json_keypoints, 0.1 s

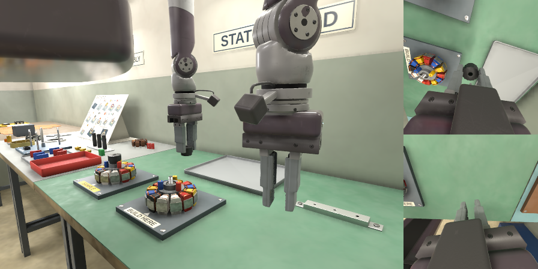R 295 -263 112, 0 0 -100, 48 -88 0, 19. L 351 114 111, -1 0 -100, 93 36 0, 36. Base. Camera 36 -474 259, 52 84 -17, 85 -53 -2
{"right": {"points": [294.9, -263.8, 232.1, 286.0, -245.9, 112.2, 304.7, -280.6, 112.1]}, "left": {"points": [351.8, 113.1, 230.6, 377.1, 123.6, 110.5, 324.9, 103.5, 110.7]}, "base": [0.0, 0.0, 0.000]}

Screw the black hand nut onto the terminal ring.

{"right": {"points": [294.6, -263.8, 232.1, 285.6, -245.8, 112.2, 304.4, -280.5, 112.1]}, "left": {"points": [309.6, 68.3, 230.0, 331.0, 75.7, 109.9, 287.0, 62.9, 110.0]}}
